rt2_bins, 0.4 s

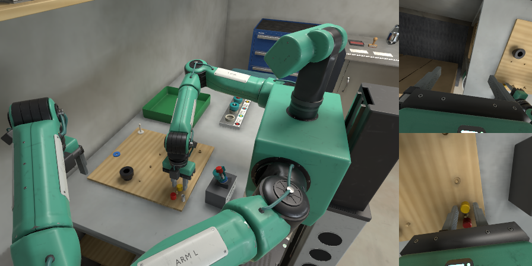R 401 42 36, 0 -1 -100, -100 3 0, 34. L 571 341 278, 1 0 -100, 0 -100 0, 110. Camera 118 619 767, 27 -75 -60, -94 -35 2

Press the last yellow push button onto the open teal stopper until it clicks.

0 128 128 130 128 128 128 231 128 128 128 128 128 128 0
